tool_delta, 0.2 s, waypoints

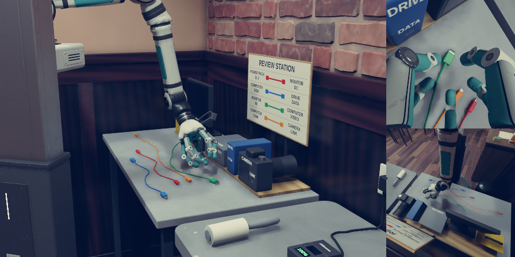R 37 477 1460, 41 75 -52, -89 20 -41, 55, tips 0 -35 147, 34 -11 146, 21 28 147, -21 29 147, -34 -11 147. Base. Camera 550, 0 24 97, 100 1 0

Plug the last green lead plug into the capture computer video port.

R500499500500500500501t500500500i500500500m501500500r500500500l500500500 B500500500
